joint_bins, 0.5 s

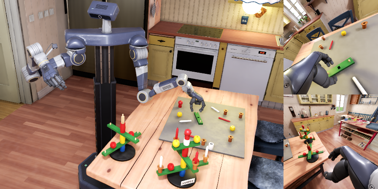R joints 74 78 -44 96 98 -90 32, 460 -302 363, 0 58 -82, 100 0 0, 46, tips 15 16 125, 23 77 126, 6 78 126, -10 40 66, -21 39 59. L joints 20 26 29 99 -26 -86 25, 389 546 74, 8 -1 -100, -18 -98 0, 40, tips 15 -19 124, 24 -74 125, 6 -75 125, -10 -40 66, -22 -39 60. Torso joints 692. Base. Camera 1934 -281 1063, -85 24 -46, 25 97 4

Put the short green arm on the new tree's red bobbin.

128 128 128 128 128 128 128 123 128 128 128 128 128 128 128 128 128 128 128 128 128 128 128 133 118 133 111 135 155 131 107 128 128 128 128 128 128 128 128 128 128 128 128 128 128 128 128 128 128 128
